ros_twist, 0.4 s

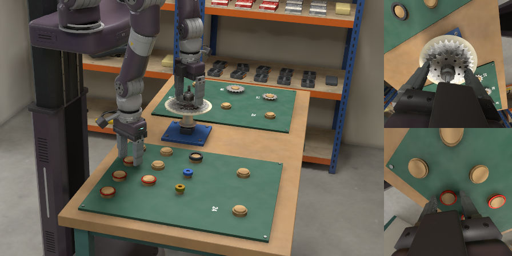R 258 -286 22, 1 0 -100, 91 -42 0, 57. L 343 -22 127, 1 0 -100, -86 52 -1, 87. Base. Camera 863 -1600 793, -28 86 -42, 95 32 4

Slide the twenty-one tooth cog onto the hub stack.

right_twist: {linear: {x: 0.001, y: 0.000, z: -0.002}, angular: {x: 0.00, y: 0.00, z: 0.00}}
right_gripper: {position: 0.057}
left_twist: {linear: {x: 0.000, y: 0.001, z: -0.008}, angular: {x: -0.01, y: 0.01, z: 0.00}}
left_gripper: {position: 0.076}
cmd_vel: {linear: {x: 0.000, y: 0.000}, angular: {z: 0.000}}
